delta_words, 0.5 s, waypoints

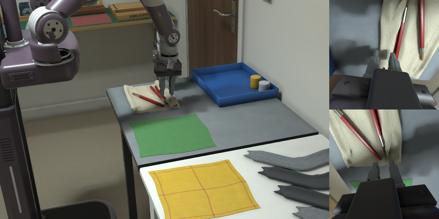R -25 703 1617, -9 100 1, 96 8 26, 26. L -31 713 1763, -6 100 -6, -96 -7 -25, 26. Base. Camera 766, -2 43 90, 100 5 0

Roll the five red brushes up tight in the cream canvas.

R left 1 up 1 away 22 tipaway 2 tipright 5 L left 25 up 10 away 19 tipaway 1 tipright 4 B500500500
